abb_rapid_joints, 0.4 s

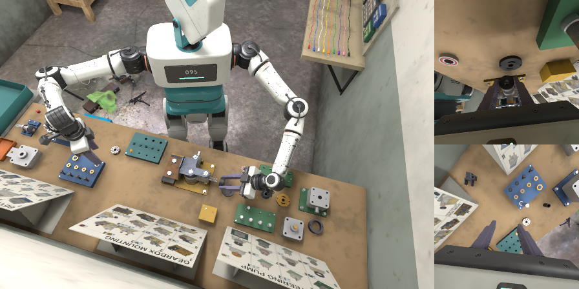R joints 91 75 -72 106 96 -108 104, 399 -401 213, 0 0 -100, -95 -32 0, 60. L joints 77 36 -97 63 140 -73 80, 496 111 45, -27 -72 -64, 94 -35 0, 41. Torso joints 395. Base. Camera 853 30 1090, -47 6 -88, 8 100 2
T_ROB_R: MoveAbsJ [90.9,75.1,-72.1,106.5,95.8,-108.0,103.8], vmax, fine, tool0;
T_ROB_R: g_MoveTo 60.3;
T_ROB_L: MoveAbsJ [76.6,36.4,-97.2,62.5,139.7,-73.3,80.0], vmax, fine, tool0;
T_ROB_L: g_MoveTo 40.8;
Set_torso [395.2];
Set_base [0.0,0.0,0.0];

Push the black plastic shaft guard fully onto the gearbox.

T_ROB_L: MoveAbsJ [76.7,36.5,-97.1,65.7,139.0,-71.0,82.2], vmax, fine, tool0;
T_ROB_L: g_MoveTo 30.8;
